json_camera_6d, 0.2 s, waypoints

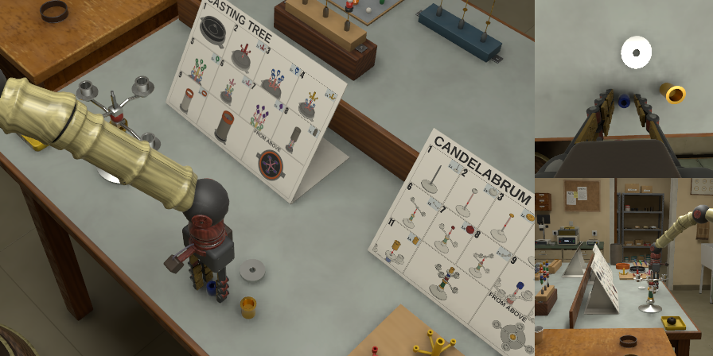R -109 213 1564, -1 61 79, 70 57 -43, 41. Camera 1382, 1 -62 -78
{"arm": {"position": [-0.109, 0.213, 1.564], "rotation": [0.710, -0.549, 0.440, 0.704, 0.566, -0.430], "gripper": 0.041}}

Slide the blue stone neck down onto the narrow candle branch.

{"arm": {"position": [-0.110, 0.213, 1.565], "rotation": [0.710, -0.550, 0.439, 0.704, 0.565, -0.431], "gripper": 0.012}}
